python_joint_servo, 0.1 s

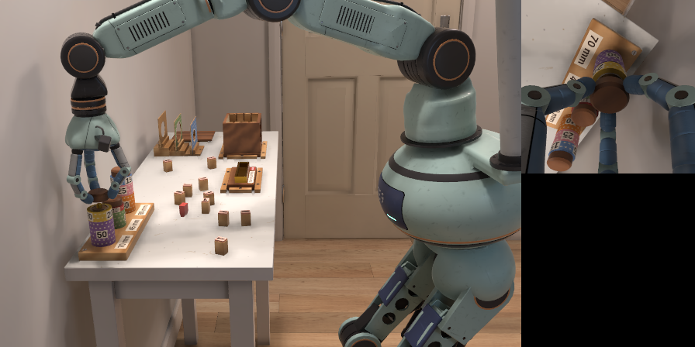R joints -8 55 49 -1 68 18, 650 95 121, 0 0 -100, 99 -17 0, 34, tips 0 -23 146, 22 13 146, -22 13 146. Torso joints 265. Camera 489 1165 501, -12 -94 -32, -99 14 -2
arm.servo_j([-0.142, 0.954, 0.852, -0.026, 1.192, 0.318])
arm.gripper.move(0.034)
arm.move_thumb(0.000, -0.023, 0.146)
arm.move_index(0.022, 0.013, 0.146)
arm.move_middle(-0.022, 0.013, 0.146)
torso.move(0.265)

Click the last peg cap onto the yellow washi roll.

arm.servo_j([-0.140, 0.963, 0.852, -0.026, 1.182, 0.314])
arm.gripper.move(0.019)
arm.move_thumb(0.000, -0.013, 0.142)
arm.move_index(0.009, 0.005, 0.140)
arm.move_middle(-0.010, 0.005, 0.140)
